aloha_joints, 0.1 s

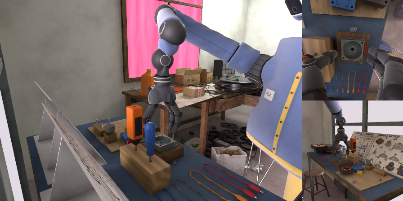R joints 122 22 -108 121 -71 22 -24, 601 -1 104, 0 0 -100, -85 -53 0, 90, tips 0 -57 176, 15 55 178, -15 55 178. Torso joints 518. Base. Camera 686 665 401, -6 -96 -26, -100 7 0
[2.125, 0.385, -1.879, 2.112, -1.231, 0.390, -0.417, 0.59, 0.000, -0.057, 0.176, 0.015, 0.055, 0.178, -0.015, 0.055, 0.178, 0.518, 0.000, 0.000, 0.000]

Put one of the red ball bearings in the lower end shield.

[2.132, 0.386, -1.874, 2.109, -1.236, 0.401, -0.420, 0.60, 0.000, -0.058, 0.176, 0.015, 0.056, 0.178, -0.015, 0.056, 0.178, 0.518, 0.000, 0.000, 0.000]
